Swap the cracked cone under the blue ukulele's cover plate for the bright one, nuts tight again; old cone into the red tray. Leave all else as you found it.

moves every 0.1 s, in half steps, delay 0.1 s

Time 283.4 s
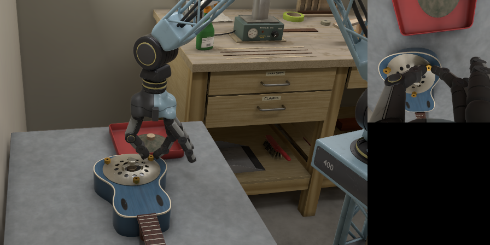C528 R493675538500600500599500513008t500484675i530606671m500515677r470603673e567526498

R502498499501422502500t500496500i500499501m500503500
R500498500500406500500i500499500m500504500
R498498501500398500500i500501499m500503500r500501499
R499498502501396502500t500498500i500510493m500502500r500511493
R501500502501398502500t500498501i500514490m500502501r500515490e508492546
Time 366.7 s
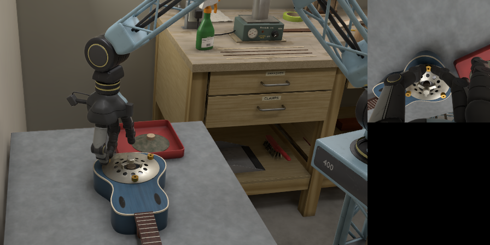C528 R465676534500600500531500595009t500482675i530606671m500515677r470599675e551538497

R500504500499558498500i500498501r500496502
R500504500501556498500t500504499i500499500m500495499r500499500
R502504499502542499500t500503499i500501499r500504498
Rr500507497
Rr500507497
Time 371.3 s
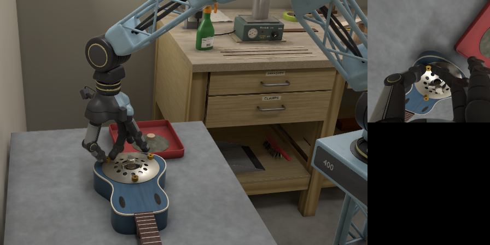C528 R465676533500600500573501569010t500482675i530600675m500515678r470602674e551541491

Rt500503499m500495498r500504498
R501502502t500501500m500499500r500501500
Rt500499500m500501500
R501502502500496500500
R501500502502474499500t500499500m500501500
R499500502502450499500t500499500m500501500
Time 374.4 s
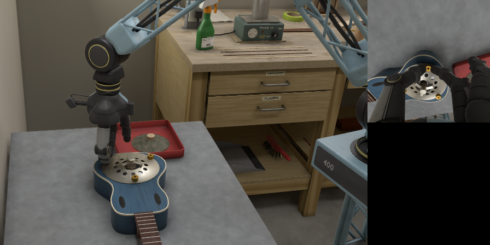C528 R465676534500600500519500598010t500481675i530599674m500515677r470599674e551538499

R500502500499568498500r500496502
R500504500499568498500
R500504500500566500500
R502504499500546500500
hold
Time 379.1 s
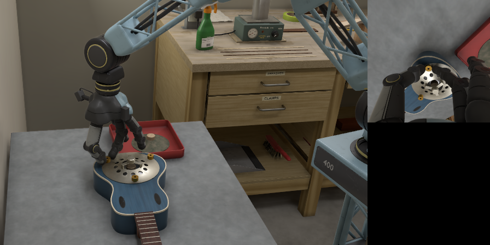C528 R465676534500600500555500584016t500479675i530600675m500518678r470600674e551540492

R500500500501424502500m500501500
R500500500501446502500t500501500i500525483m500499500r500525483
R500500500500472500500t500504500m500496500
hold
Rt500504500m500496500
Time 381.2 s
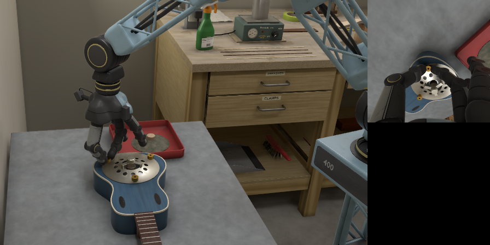C528 R465676534500600500562500579009t500482675i530599674m500514677r470606671e550540492

R502506499500514500500t500505498i500499500m500492497r500498501
Rt500502499i500506497m500494498r500502498
Ri500510495r500505497
R500500500500500500500i500510495r500507496
Ri500508496m500494498r500507496
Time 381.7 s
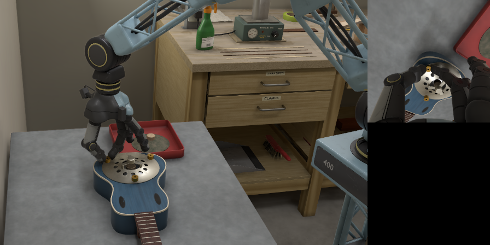C528 R465676534499600500573500569009t500482675i530602673m500515677r470603672e550541490

Ri500505497r500505497
Ri500503498
R500500500r500502498
hold
Ri500501499
hold
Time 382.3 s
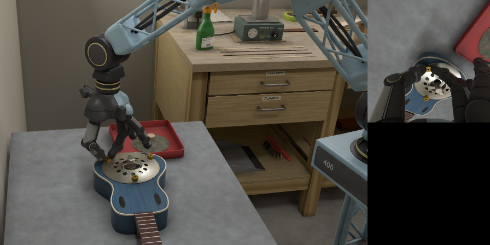C528 R465676534499600500573500569009t500482675i530610668m500515677r470610668e550541491

R500500500
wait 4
Rt500502500m500497499
Rt500501500m500499500
Rt500499500m500501500
hold
Rt500498500m500501500
Rt500498500m500501500
Rt500494500m500505500
Rt500493501i500507495m500509500r500507496
Ri500510493m500507500r500510493
Ri500510492r500510493
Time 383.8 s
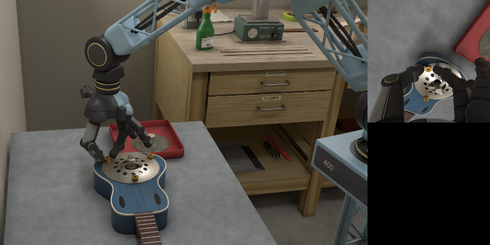C528 R465676534499600500573500569023t500476675i530614665m500522678r470616665e550541491

Rt500499500i500507494m500501500r500506495
hold
R502498499i500503498r500503497
R501496498
R503490495499494498500i500501499r500502498
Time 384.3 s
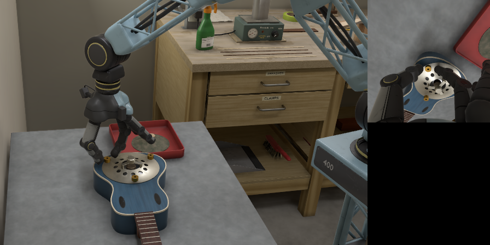C528 R465676534499600500573500569026t500474676i530625657m500524678r470623659e550541491

R503478495499484498500r500504496
R505470495500464500500
R510472491501430502500
R513478486501406502500i500503497
R512482484500398500500i500503497
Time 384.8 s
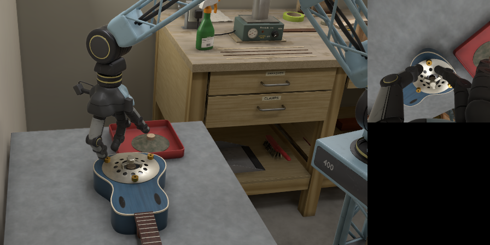C528 R467670532500600500543500590026t500474676i530621661m500524678r470622659e554537493

R513484486500398500500
R513488486500400500500i500503497
R513490486500400500500i500503497
R513490486500400500500
R511490487501400502500i500503497
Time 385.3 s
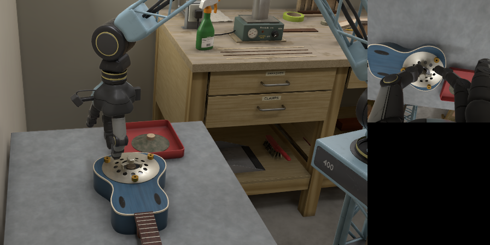C528 R470667528500600500455500589026t500474676i530618662m500524678r470622659e560530503

R511490487501400502500i500503497
R513492486500400500500i500503497
R513492486500400500500
R513492486500400500500i500505496
R513492486500400500500
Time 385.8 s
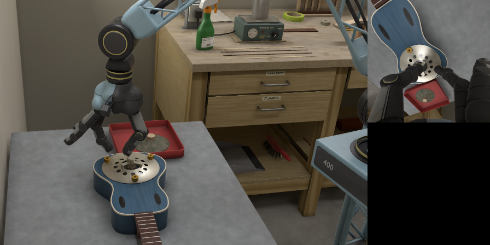C528 R473665525500600500402500519026t500474676i530616665m500524678r470622659e564526511

R513494486500400500500
R513496486500400500500i500505496
R513496486500400500500i500505496
R511496487500400500500
R511496487501400502500
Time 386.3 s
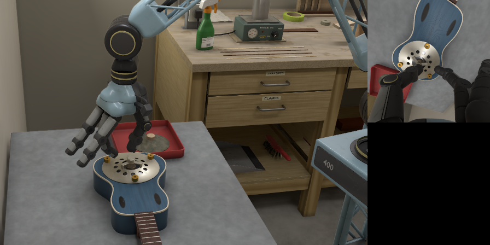C528 R476663521500600500424500434026t500474676i530624658m500524678r470622659e568524519

R513496486501400502500
R513498486500400500500i500502498
R513500486500400500500
R511502487500400500500
R513500486500400500500
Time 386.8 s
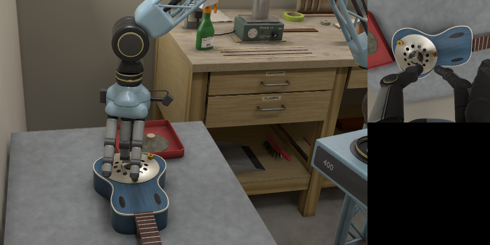C528 R479663518500600500505500400026t500474676i530623659m500524678r470622659e570523526

R513502486500400500500i500503497
R513506486500400500500
R513508486501400502500
R513510486501402502500
R511516487500410500500
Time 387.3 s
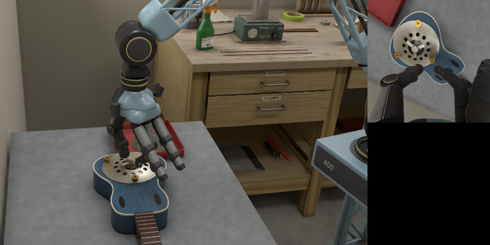C528 R482664514500600500582500443026t500474676i530622659m500524678r470622659e571523533

R508522490500428500500
R504520493500458500500
R503514497500482500500
hold
hold
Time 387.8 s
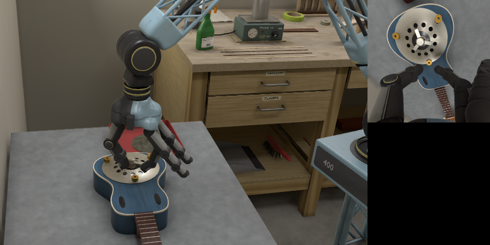C528 R484669512500600500599500484026t500474676i530622659m500524678r470622659e569526538

hold
hold
R500504500t500502500i500502498m500498500r500503497
R501510502t500501500r500502498
R501518504t500504499i500499501m500493498r500499500
R503526503t500502500i500503497m500498500r500503497
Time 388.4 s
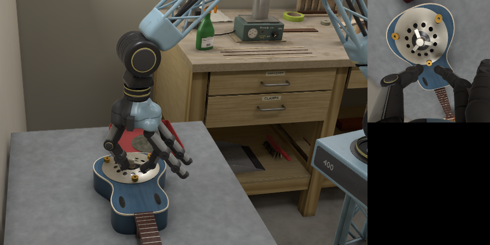C528 R484669512500600500599500484024t500475676i530622660m500523678r470621660e568526538

R502528501i500503497m500497500
R502524499m500502501
R500516500i500505496r500503497
R500510500i500504496m500499500r500505496
Rt500504500m500496500
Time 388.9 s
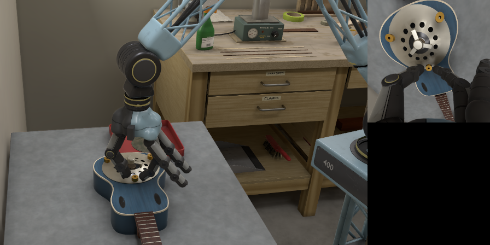C528 R484675513500600500599500484020t500477675i530622660m500520678r470620661e565528539

Ri500501499
Rt500504500m500496500
R500500500t500500499m500498499
Rt500502499i500495504m500494498r500499500
Rt500503499i500493506r500495504
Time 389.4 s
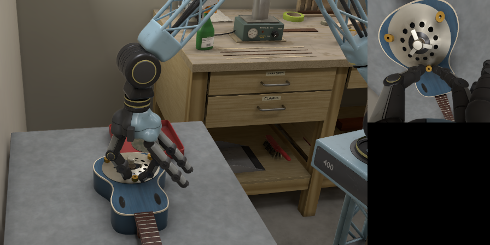C528 R484676513500600500599500484014t500480675i530625657m500518678r470623659e565528539

Ri500493506m500493498r500493506
R500500500500504500500t500503499i500492506r500495504
R500500500500524500500i500492506m500493498r500497502
R500502500500548500500t500503499i500492506r500497502
R500502500500572500500i500492505
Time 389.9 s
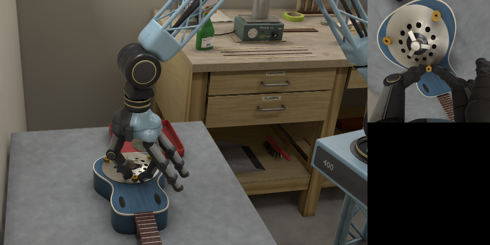C528 R484676513500600500596500473012t500481675i530613666m500517678r470613667e565528538

R499502498500588500500i500493505r500496503
R498500499500596500500i500495503
R498500501499598498500i500496502r500498501
R498500501499598498500t500503499i500498501r500501499
R498502501500598500500i500498501
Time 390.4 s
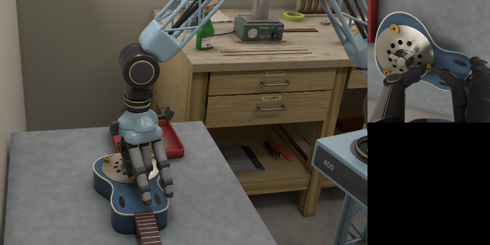C528 R484676513500600500546500411011t500482675i530604672m500516678r470608670e565526529

R500502500500598500500i500497501r500498501
R500500500500598500500
R498500501499598498500i500498501r500496502
R500502500499598498500r500496502
R500502500500598500500
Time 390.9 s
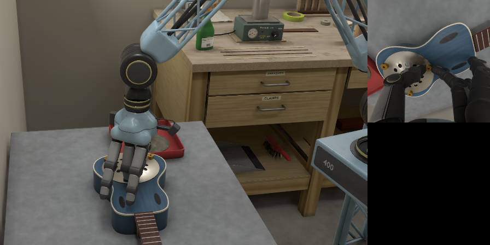C528 R484676513500600500461500408011t500481675i530601673m500516678r470606671e566525519

R500502500500598500500r500496502
R500502500500598500500r500496502
R498502501499598498500
R500500500499596498500
R500502500500594500500
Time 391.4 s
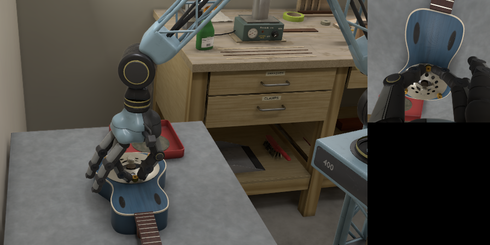C528 R484676513500600500404500473011t500481675i530600674m500515678r470601673e566525510

R500502500500586500500
R500502500500572500500
R498502501500542500500
hold
hold
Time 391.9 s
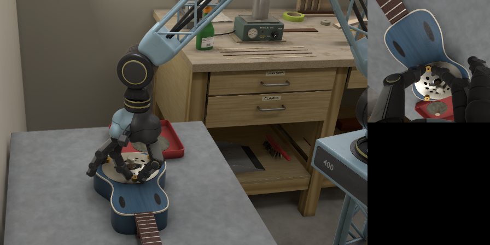C528 R484676513500600500405500532011t500481675i530600674m500515678r470601673e566526502

hold
R500500500t500502500m500497499
R500498500t500501500m500501500
Rt500499500
R500500500500496500500m500501500
R498500501500476500500t500499500m500501500
R498498501500450500500t500498500m500501500
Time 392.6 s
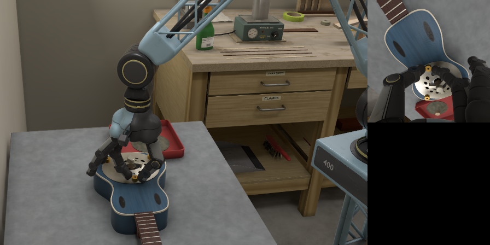C528 R484676513500600500405500530014t500480675i530600674m500517678r470601673e566526502

R500498500500426500500m500502500
R500500500500408500500t500498500
R500500500501400502500m500501500
R500500500501400502500i500511494m500502500r500511494
R502498499500400500500i500516490r500516490
